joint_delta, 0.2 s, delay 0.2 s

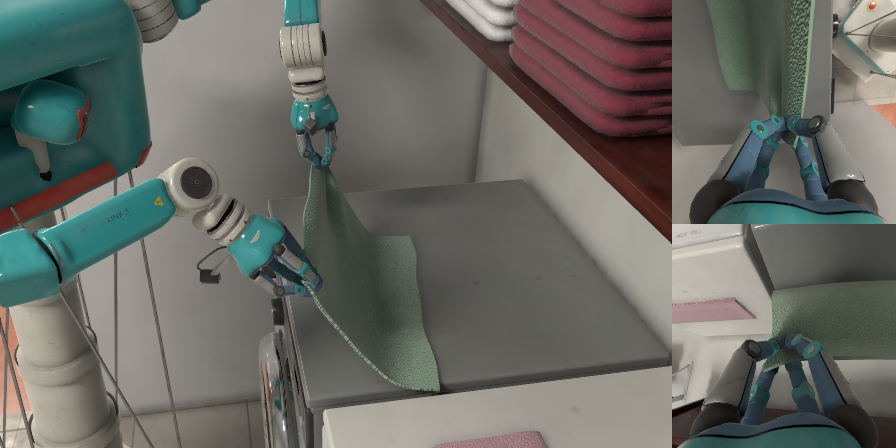R joints 67 16 -66 89 31 -64 7, 530 88 1021, 60 42 -69, -1 86 51, 3, tips 0 -10 125, 12 0 127, 0 7 128, -9 0 126. L joints 94 97 -110 135 -100 63 -43, 328 394 1025, 11 7 -99, -17 -98 -9, 3, tips 0 7 123, 3 0 123, 0 -9 125, -12 0 126. Torso joints 543. Camera 1036 -570 1619, -49 70 -52, 82 58 0

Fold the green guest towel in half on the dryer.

R580527565566592387503497t500516491i475500484m500473485r523500486 L605567587509656636423497t500489493i483500489m500521486r526500485 T499
